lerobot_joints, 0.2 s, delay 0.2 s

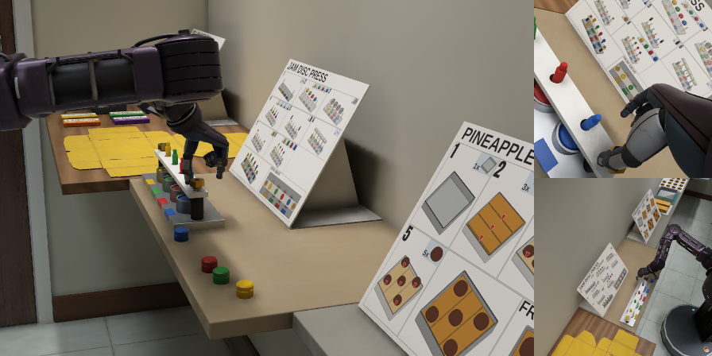R joints 106 55 -114 121 54 -70 86, 497 -191 93, 0 0 -100, 98 -18 0, 38, tips 15 3 104, 13 69 105, 6 37 62, -9 34 55, -18 33 50. Torso joints 578. Base. Camera -423 -1148 463, 72 63 -27, 66 -75 1
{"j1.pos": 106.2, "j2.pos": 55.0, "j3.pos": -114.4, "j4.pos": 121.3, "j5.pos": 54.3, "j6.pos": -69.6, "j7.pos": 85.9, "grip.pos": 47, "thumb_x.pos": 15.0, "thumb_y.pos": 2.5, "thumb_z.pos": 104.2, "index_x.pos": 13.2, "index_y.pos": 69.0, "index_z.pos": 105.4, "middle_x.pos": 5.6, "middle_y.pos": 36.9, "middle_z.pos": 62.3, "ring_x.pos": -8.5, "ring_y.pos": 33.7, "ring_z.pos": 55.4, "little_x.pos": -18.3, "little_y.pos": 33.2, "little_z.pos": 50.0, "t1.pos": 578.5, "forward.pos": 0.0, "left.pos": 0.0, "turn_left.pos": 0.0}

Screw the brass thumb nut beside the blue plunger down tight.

{"j1.pos": 106.2, "j2.pos": 58.0, "j3.pos": -114.5, "j4.pos": 119.3, "j5.pos": 54.5, "j6.pos": -67.3, "j7.pos": 81.6, "grip.pos": 31, "thumb_x.pos": 11.4, "thumb_y.pos": 15.1, "thumb_z.pos": 104.2, "index_x.pos": 13.0, "index_y.pos": 69.1, "index_z.pos": 105.2, "middle_x.pos": 5.6, "middle_y.pos": 36.9, "middle_z.pos": 62.4, "ring_x.pos": -8.5, "ring_y.pos": 33.6, "ring_z.pos": 54.7, "little_x.pos": -17.9, "little_y.pos": 33.3, "little_z.pos": 49.3, "t1.pos": 578.5, "forward.pos": 0.1, "left.pos": 0.0, "turn_left.pos": 0.0}
